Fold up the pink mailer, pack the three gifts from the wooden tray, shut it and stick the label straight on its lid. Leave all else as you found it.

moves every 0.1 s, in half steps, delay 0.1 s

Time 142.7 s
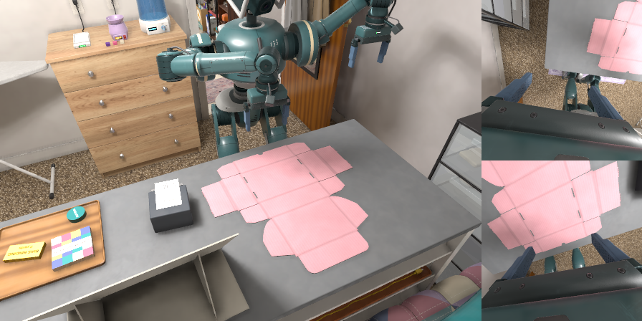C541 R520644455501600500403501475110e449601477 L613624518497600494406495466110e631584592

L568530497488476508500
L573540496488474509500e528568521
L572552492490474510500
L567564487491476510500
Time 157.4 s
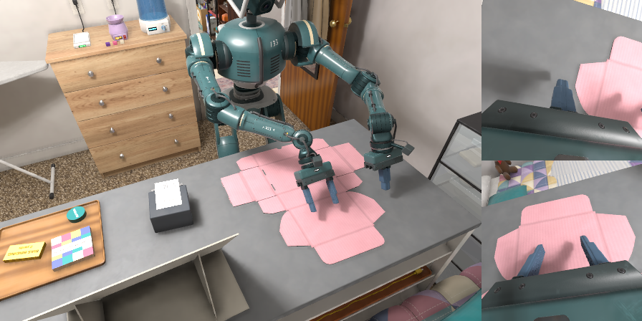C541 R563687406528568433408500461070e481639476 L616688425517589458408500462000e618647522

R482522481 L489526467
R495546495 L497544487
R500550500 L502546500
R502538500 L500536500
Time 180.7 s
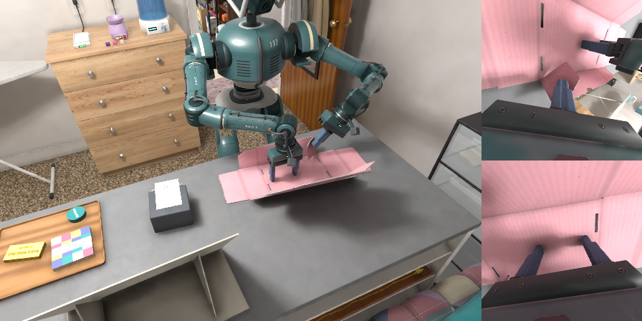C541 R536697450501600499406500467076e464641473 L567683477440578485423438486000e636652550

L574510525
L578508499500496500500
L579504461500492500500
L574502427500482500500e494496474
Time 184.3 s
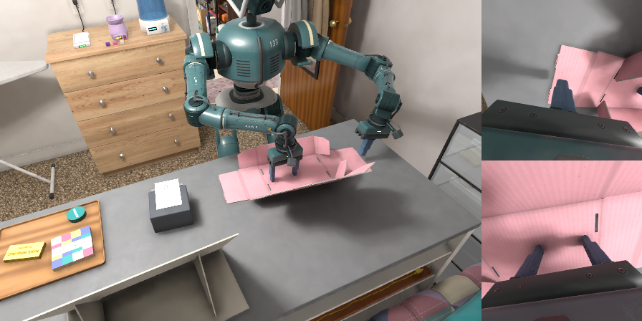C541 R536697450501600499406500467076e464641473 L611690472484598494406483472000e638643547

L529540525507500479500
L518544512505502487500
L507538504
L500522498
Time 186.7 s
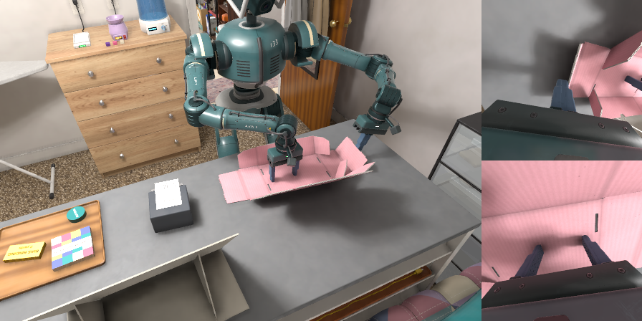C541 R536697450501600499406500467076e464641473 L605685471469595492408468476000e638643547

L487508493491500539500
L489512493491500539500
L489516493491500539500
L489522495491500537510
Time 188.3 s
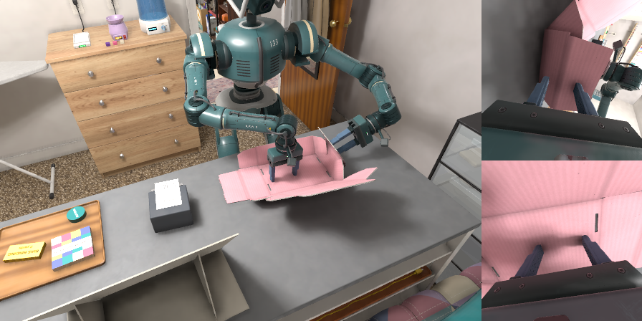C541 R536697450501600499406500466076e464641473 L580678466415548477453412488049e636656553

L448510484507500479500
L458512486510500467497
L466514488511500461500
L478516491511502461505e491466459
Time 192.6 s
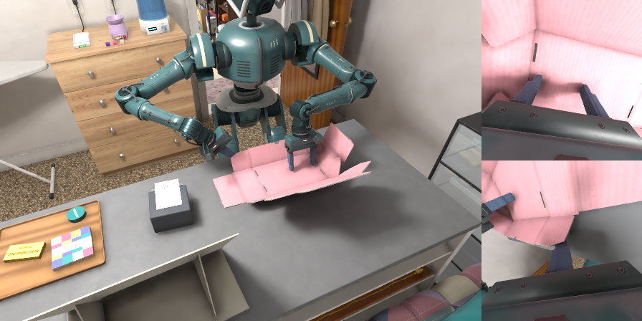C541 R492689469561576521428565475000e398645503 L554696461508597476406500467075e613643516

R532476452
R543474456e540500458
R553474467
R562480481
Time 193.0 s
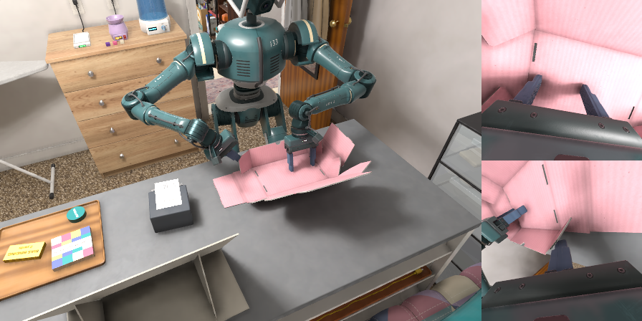C541 R499684461560577522428564474000e406646495 L554696461508597476406500467075e612644516

R563486494
R561496510
R549504517
R504504501
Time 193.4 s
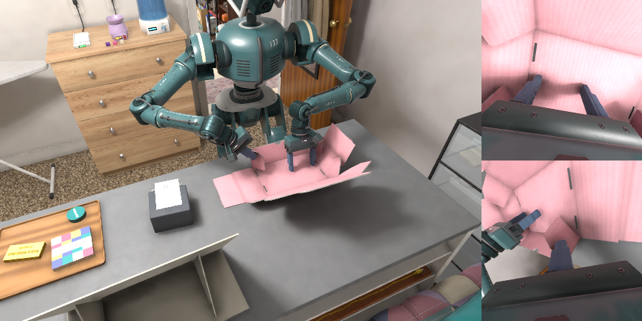C541 R512682462560577522428564474000e414647488 L554696461508597476406500467075e612644516

R452502477
R424506466
R428512463
R453510438502506500500
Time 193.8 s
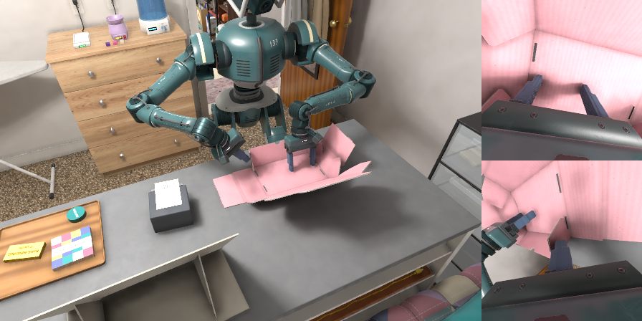C541 R502682458560577521428564474000e411647490 L554696461508597476406500467075e612644516

R476506406502514500500e521494480
R494502390500522500500e536494469
R502504385500528502500e542496469
R506512384500532502500e548500468
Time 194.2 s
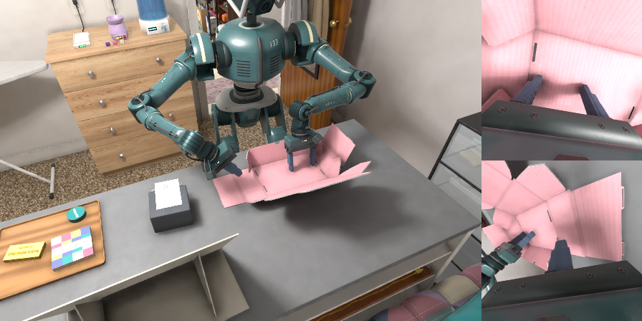C541 R498683439563577515426564483000e413646488 L554696461508597476406500467075e612644516

R511522388500532500500e555504467
R518534393500530500500e563506467
R527542400500528502500
R546538426498524502500
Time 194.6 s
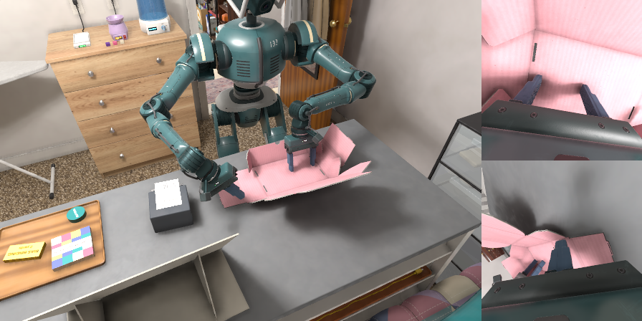C541 R500688417564576501424564499000e425647481 L554696461508597476406500467075e612644516

R559528458498516502500
R552508496500502500500
R533488526500490500500
R516474547500478500500
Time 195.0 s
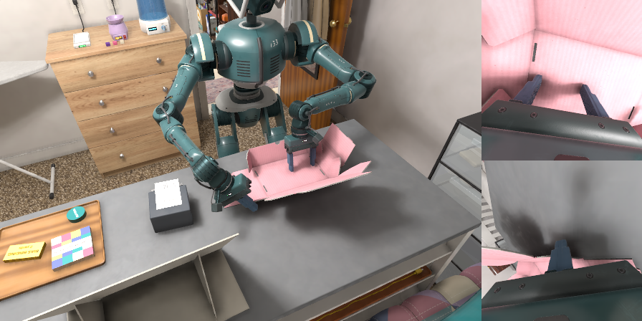C541 R510691411564577496423564504000e437648477 L554696461508597476406500467075e612644516

R516468557500468500500
R520470556502464500500
R525472551502464500500
R538478541500466500500
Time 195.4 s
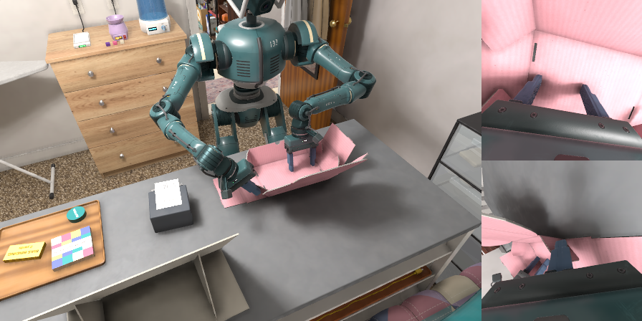C541 R513684423563577510424564487000e435647478 L554696461508597476406500467075e612644516

R550486534500470498500
R558498524502482498500e542492487
R555506513
R507504497500502500500
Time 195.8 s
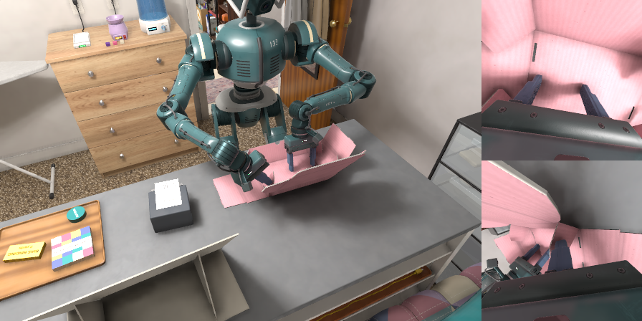C541 R523681430560577521428564474000e441646475 L554696461508597476406500467075e612644516

R455502483500506500500
R427510469500514502500
R430518465499516504500
R430520482497504512500
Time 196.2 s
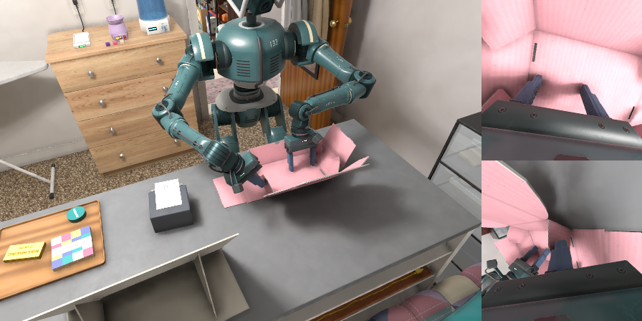C541 R515682426561577517426563479000e438645476 L554696461508597476406500467075e612644516

R430516502495490521500
R431514513494486527500
R434516511491488531500
R437518508490494533500e470474507
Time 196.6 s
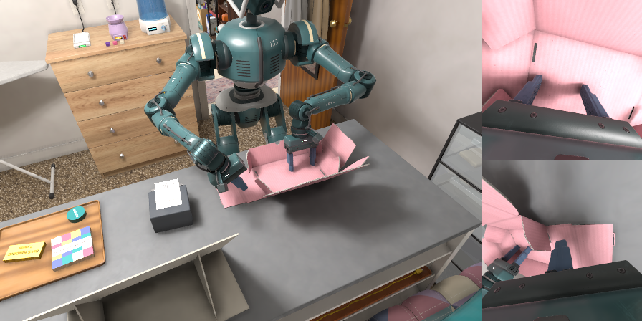C541 R500685427548586516418550472000e430644478 L554696461508597476406500467075e612644516

R439518508490498535500
R439516507490500535500
R441516507490500535500
R441516507488500532500
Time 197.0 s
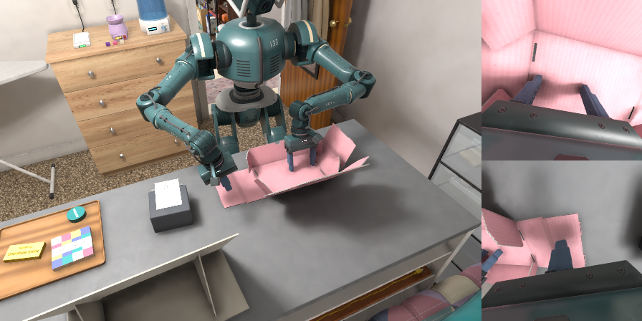C541 R487688429525596509409526468000e424639480 L554696461508597476406500467075e612644516

R441518507488500532500
R448530504491500529500
R462542504495500523500
R479544501
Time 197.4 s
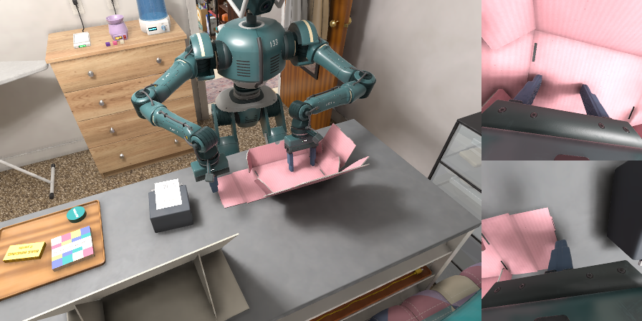C541 R475693431503600501406504466000e420638482 L554696461508597476406500467075e612644516

R492536498499500504500
R499522496
hold
R501512496
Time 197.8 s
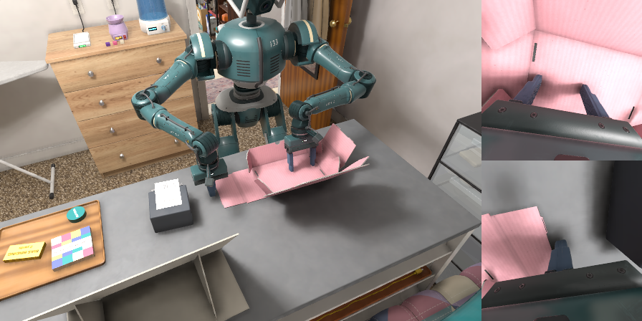C541 R473697432500600499406500467000e419639483 L554696461508597476406500467075e612644516

hold
R502510498
R508508500
R516502504502498500500
R523502507
R521502505
R512502501
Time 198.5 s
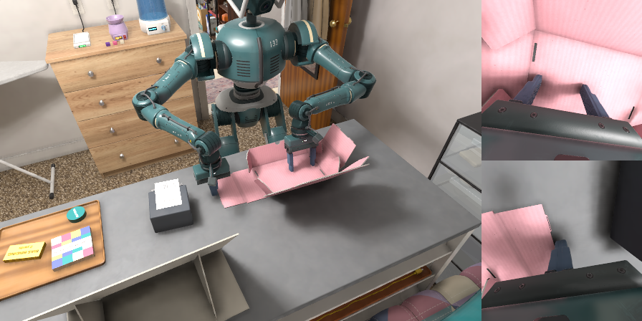C541 R476697433500600500406500466000e420640482 L554696461508597476406500467075e612644516

R509500498
R511492498
R511482498
R514472501
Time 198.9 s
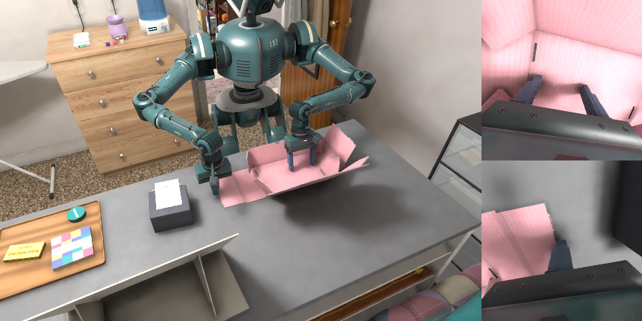C541 R476697433499600500406499466000e420639482 L554696461508597476406500467075e612644516

R520464503
R528460504504500493500
R535458508506500485500e500486498
R539470509508498473500e493492503
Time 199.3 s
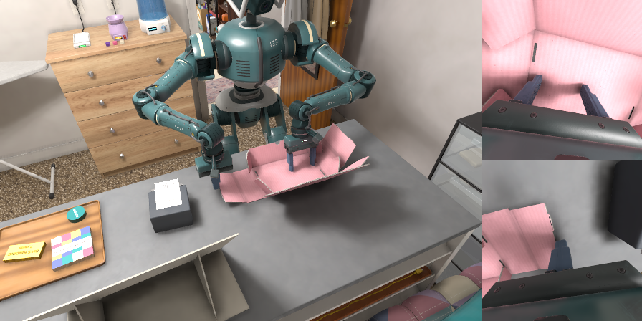C541 R478689434500600500406500467000e421637481 L554696461508597476406500467075e612644516

R537484509512498464500
R534498506515498460500
R528508504515500460500
R526514504515500460500
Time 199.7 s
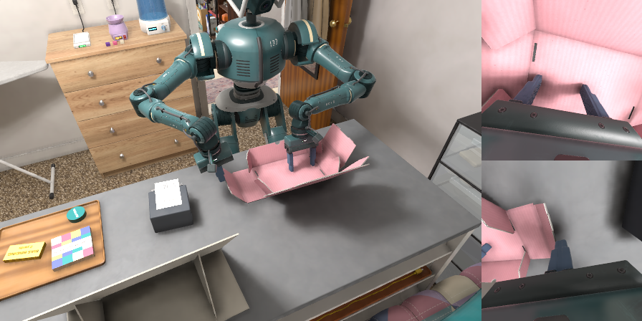C541 R483683436521597507408522467000e418637483 L554696461508597476406500467075e612644516

R518510504515500460500
R514512503515500460500
R512518501513500462510
R512524503512500464506
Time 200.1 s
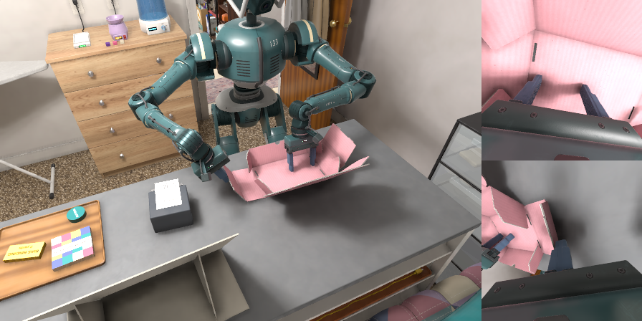C541 R487685437547586517419551471000e415643486 L554696461508597476406500467075e612644516

R511522505512500466515
R515500507510500474500
R520476511509500479527
R532464513508500483500
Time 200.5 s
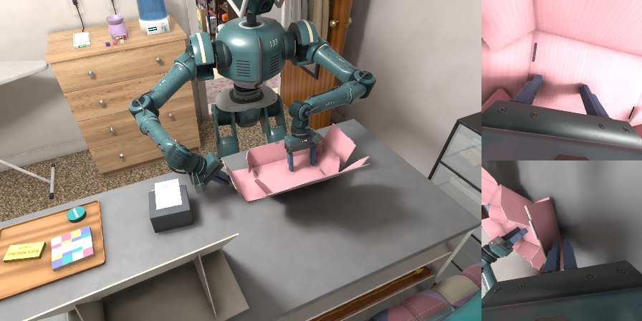C541 R489687438566571523433570476012e413648489 L554696461508597476406500467075e612644516

R540466515508498483521e500498500
R552472516509498479500
R559478520509498478510
R565488521509500479500
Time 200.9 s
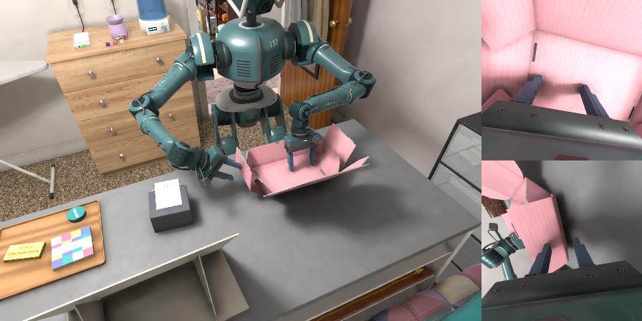C541 R496680441576560527444580480042e414649489 L554696461508597476406500467075e612644516

R567496522506500483500
R567502522501500494500
R563506521499498506500
R556510517494498519500
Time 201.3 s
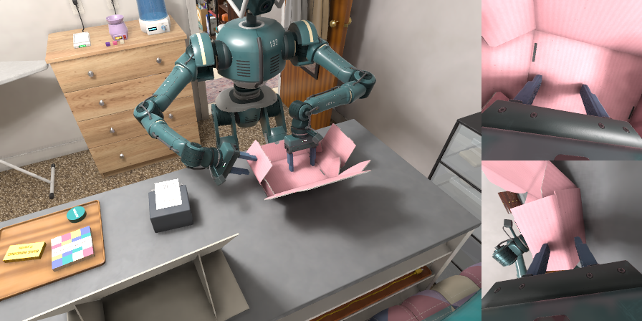C541 R510677446582549529454587483049e417653488 L554696461508597476406500467075e612644516

R544512512491498531497e524470475
R535514510487500538500
R525514506487500538505
R487506493487494532500
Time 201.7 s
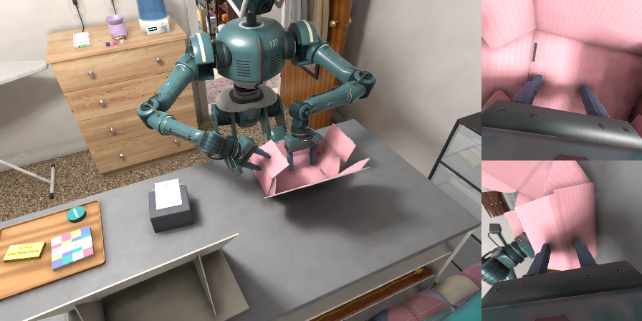C541 R519678450571565525439576478046e423648483 L554696461508597476406500467075e612644516

R450490478486488525503
R429482469484480515500
R433478472485472505500
R444470475484468498500
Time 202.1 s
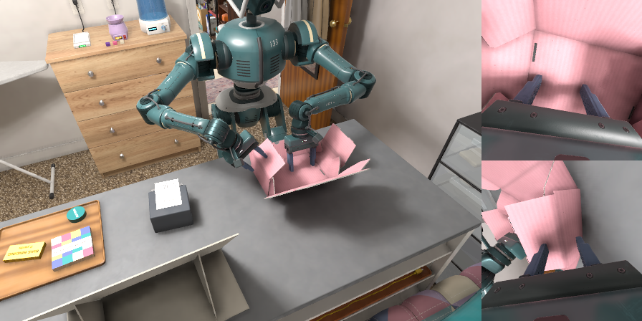C541 R512676447557579522429561465054e423642481 L554696461508597476406500467075e612644516

R459464480484466498503
R473458484484468498500
R483458486484468498500e508474492
R489456487484468498500e513470489
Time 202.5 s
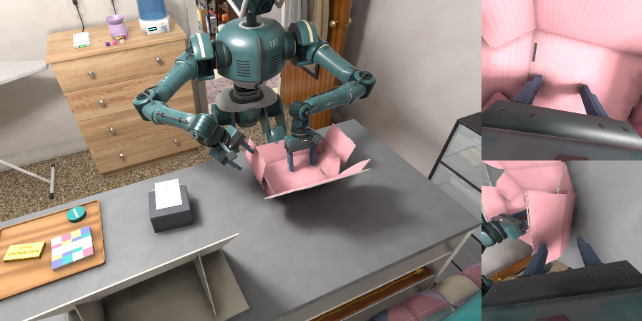C541 R502668444552581525441556442057e422639481 L554696461508597476406500467075e612644516

R490460490484466498506
R495468493484468498500
R502476492484468498508
R512484494484468498500
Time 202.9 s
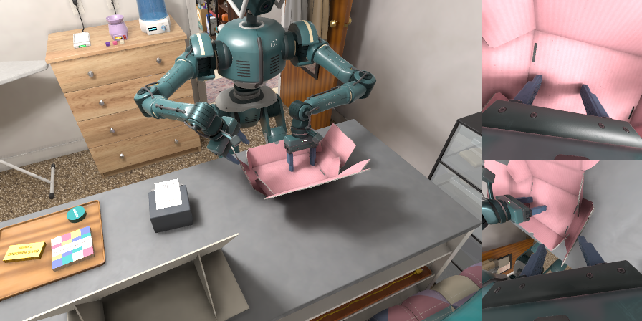C541 R500659442547584527458548423063e424634479 L554696461508597476406500467075e612644516

R519492498484468498510
R526500502484468498500
R530506505484466498511
R532508503484466498500
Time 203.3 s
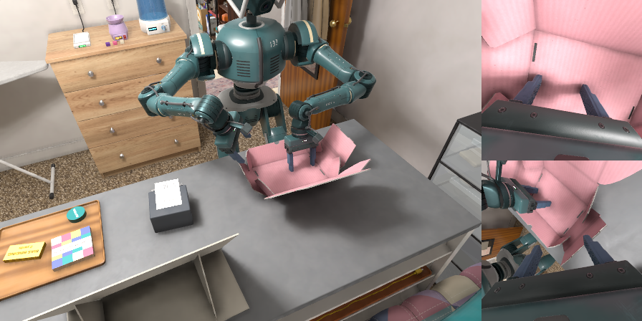C541 R503657443542587527479538410081e429632477 L554696461508597476406500467075e612644516

R530510503484468498520
R525516500484468498500
R517522496484468498500
R507530489484468496500
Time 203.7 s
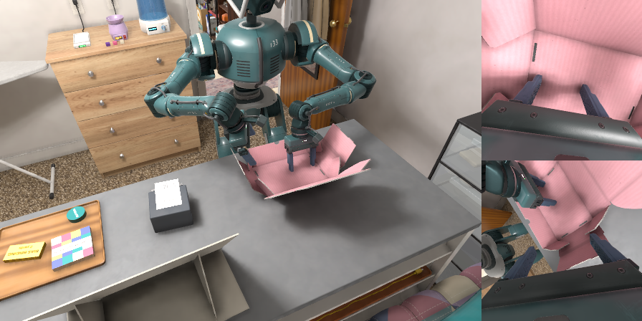C541 R509658444537590526502527404108e434632475 L554696461508597476406500467075e612644516

R500536484484468496500e502506500
R494540482484468498500
R492540482486470499500
R493530486492480500500
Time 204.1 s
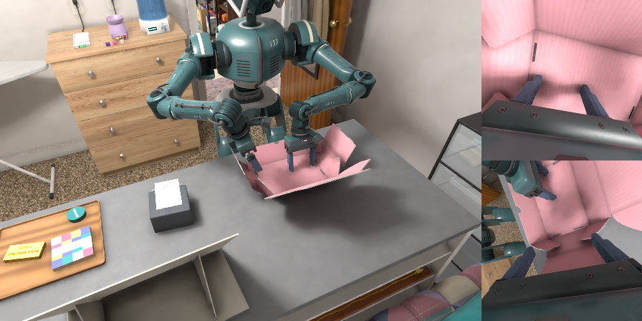C541 R510665442532592523526515404110e436634475 L554696461508597476406500467075e612644516

hold
hold
hold
hold
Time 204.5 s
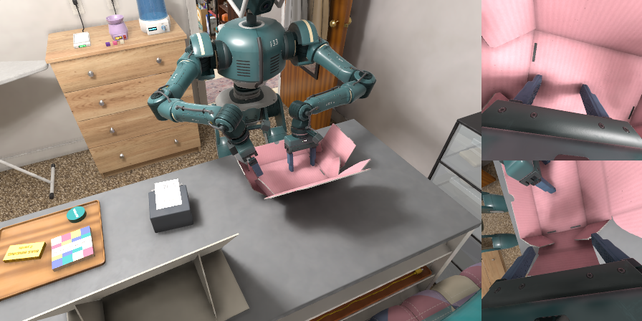C541 R509668441530593522534511407110e436635475 L554696461508597476406500467075e612644516

hold
R501506494
R502506492
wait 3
R505520495500502498500 L500552502
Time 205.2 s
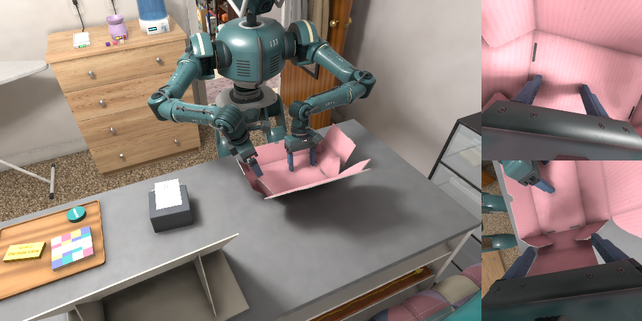C541 R509668440531593522534511407110e436635475 L554696461508597476406500467075e612644516

R509538496502504498500 L500566502
R508544494504504501500 L500568502
R504536491506502501500
R501502494500500500500 L501506494502500500500
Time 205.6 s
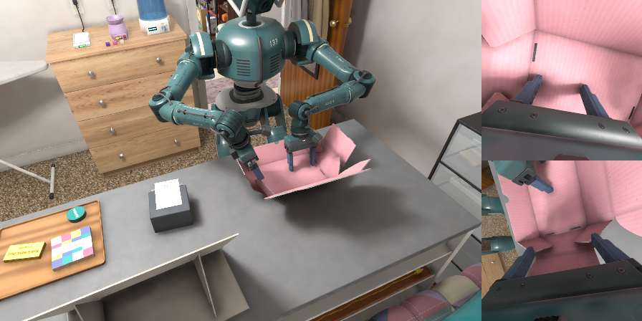C541 R510673441531592522532511406110e437638475 L554696461509596474406500467075e612644516

R501496496500498500500
hold
hold
hold
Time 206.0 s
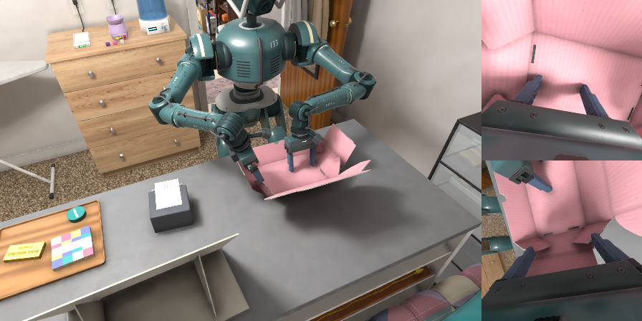C541 R510674440531592522532512406110e437638475 L554696460509596475406500467074e612644516

R500500500500502500500 L502520500
R502502500 L502532500
R502512498504502501500 L502536500
R503522497506500501500
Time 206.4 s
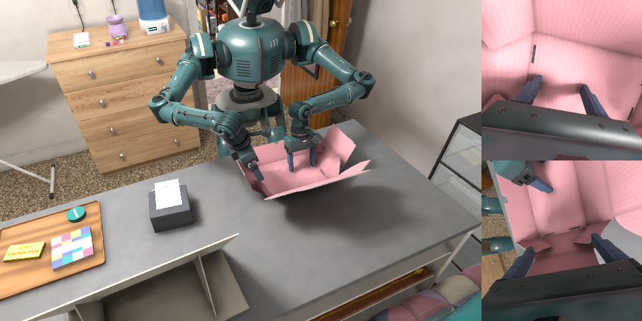C541 R510673440532592522532511406110e437638475 L554696460509596474406500467074e612644516

R501520496
R500518500
R500516508505498503500
R498516518
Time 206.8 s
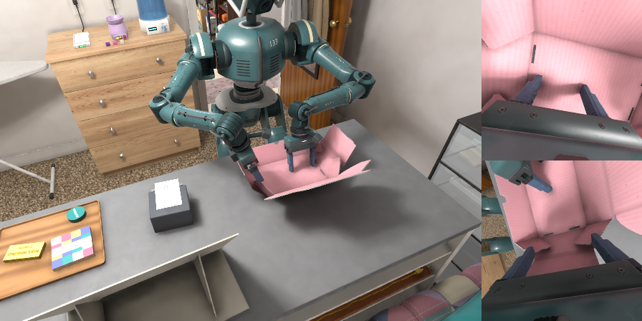C541 R510674440532592522531512406109e437638475 L554696460509596474406500467074e612644516

R499518522505492503500
R501518521502490502497
R503524513490492498500
R503526505483496494500
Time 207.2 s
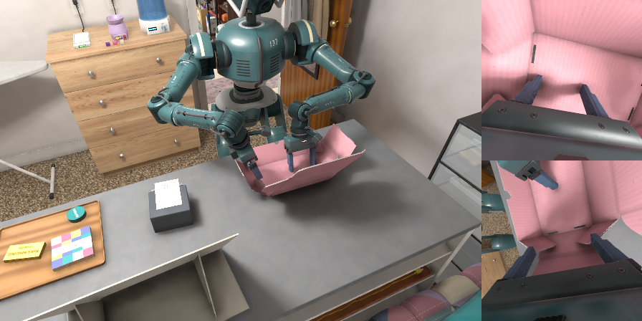C541 R509675444529593522534512407105e435639476 L554696460509596474406500467074e612644516

R504524501489496495500
R504518499498498500487
R509518496502500502500
R512520494499502504487
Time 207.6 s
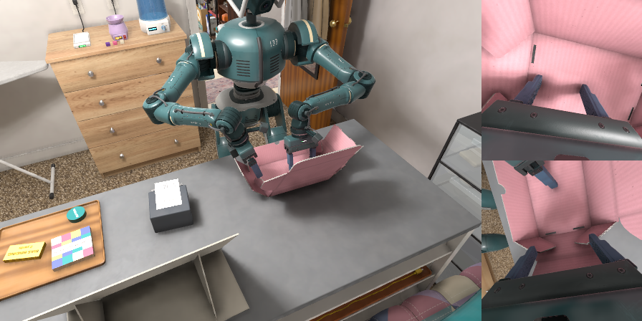C541 R509677445532594513536501407097e430640478 L554696460509596474406500467074e612644516

R515518495496502507500
R517518498495500511495
R522518503497500514500
R522518503496500516500
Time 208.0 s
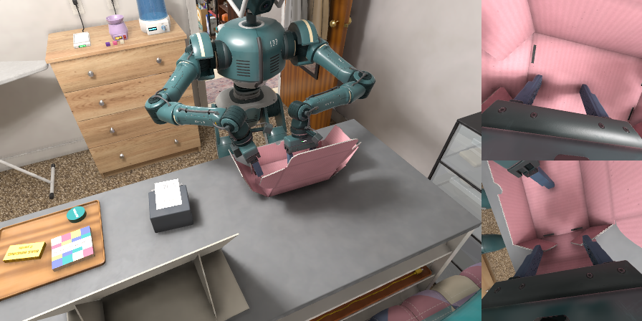C541 R511677444528596510534499406077e433640477 L554696460509596474406500467074e612644516

R516518502
R508520500501500504500
hold
hold
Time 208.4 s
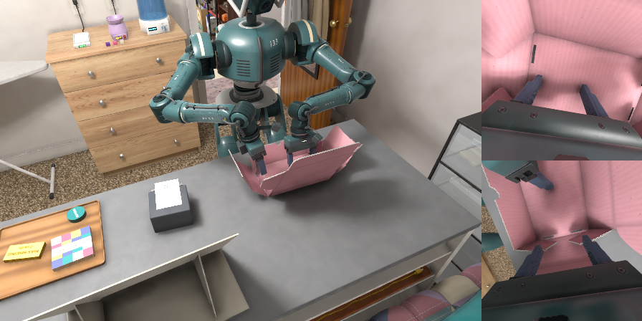C541 R514677445522597506533499406077e437638475 L554696460509596474406500467074e612644516

L502490500
L503446503506498501500
R500520498 L502404498e506448493
L506394499502500502500
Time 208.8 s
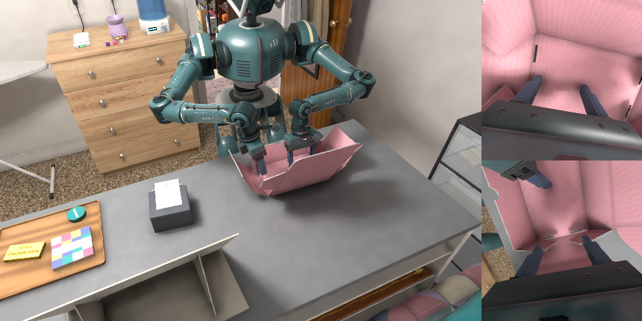C541 R514677445522597506533498406077e437638475 L554692461509597476406500467075e612643516

L519408504503500507500
L539426509502500511493
L566446517500502516500
L583464523499502520487
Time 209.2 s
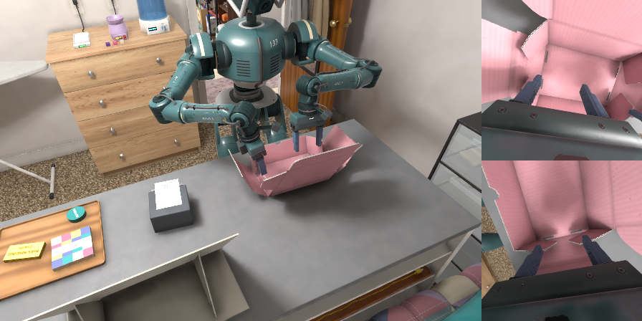C541 R514677445522597506533498406077e437638475 L558672462504597476406496466074e617633517

L592476527499502524500
L592482527498504526493
L594490528498504528500
L594498530499504531493e558506606
